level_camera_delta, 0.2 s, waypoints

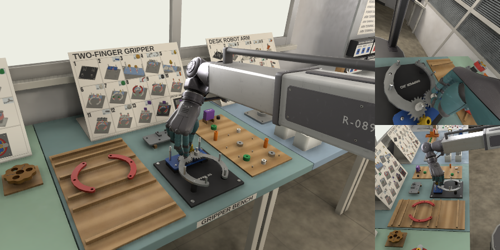R 15 450 673, 0 100 -2, -44 -2 -90, 4, tips 14 38 121, 24 59 122, 6 56 123, -8 29 64, -17 31 57. Base. Camera 510, 2 48 88, 100 -5 0

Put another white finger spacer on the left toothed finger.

R500504500500500500496t501510496i499493498m500495498r500500498l501500501 B500500500
